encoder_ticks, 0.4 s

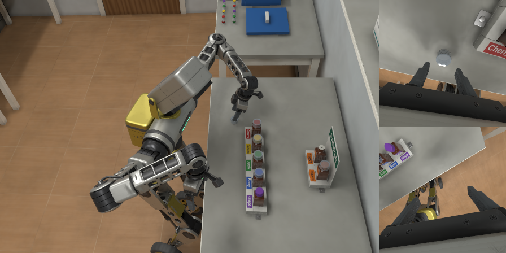R joints 1 122 35 118 -44 101 -138, 281 -290 326, 0 0 -100, 0 -100 0, 110. L joints 102 93 -111 135 -81 92 -117, 219 316 60, -29 -11 -95, 34 -94 0, 59. Torso joints 393. Base. Camera 588 -893 1469, -30 58 -76, 92 37 -8
2059,3438,2441,3386,1542,3197,481,110,3203,3101,789,3589,1128,3095,716,59,393,0,0,2048

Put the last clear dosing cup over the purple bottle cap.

2059,3438,2441,3386,1542,3197,481,110,3151,3086,754,3572,1072,3028,705,59,393,0,0,2048
